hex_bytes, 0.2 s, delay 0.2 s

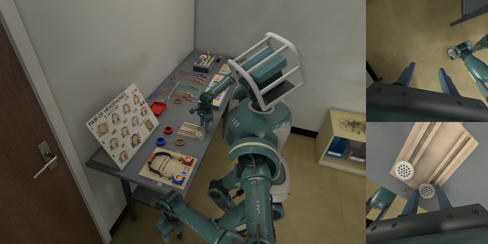R 127 924 1110, -1 100 0, -46 0 89, 39. L -40 883 429, -1 100 0, 74 1 67, 57. Base. Camera 950, 0 62 78, 100 0 0

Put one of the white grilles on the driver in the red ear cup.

9796B27817FF80083EB578008008008008008007B7800800800
